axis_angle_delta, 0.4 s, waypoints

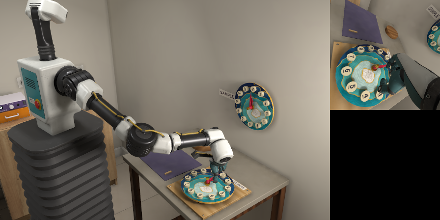R 364 -582 893, -1 0 -100, 76 64 0, 21, tips 17 22 107, 17 71 108, 7 43 74, -10 41 66, -22 39 59. Base. Camera -583 -1231 1729, 65 64 -41, 69 -72 -4

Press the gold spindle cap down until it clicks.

position: -2.0 -8.9 -0.3; rotation: 0.00 -0.01 -1.00 31.5; gripper: 2.1; thumb: 0.0 0.0 0.0; index: 0.0 0.0 0.0; middle: 0.0 0.0 0.0; ring: 0.0 0.0 0.0; little: 0.0 0.0 0.0
base: 0.0 0.0 0.0
